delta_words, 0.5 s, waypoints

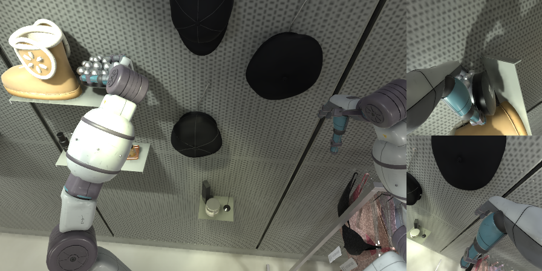R 399 596 550, 0 100 2, 8 -2 100, 119, tips 21 -14 152, 30 130 154, 6 130 155. L -326 522 733, -89 23 40, -44 -14 -89, 97, tips 22 1 154, 29 -122 154, 6 -113 155. Camera 2473, 2 75 66, 100 -2 0

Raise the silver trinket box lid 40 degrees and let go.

R left 1 near 2 tipaway 0t500500500 L left 1 down 22 near 21 tipaway 21 tipright 2 close 15t502474501i499522502m500501500
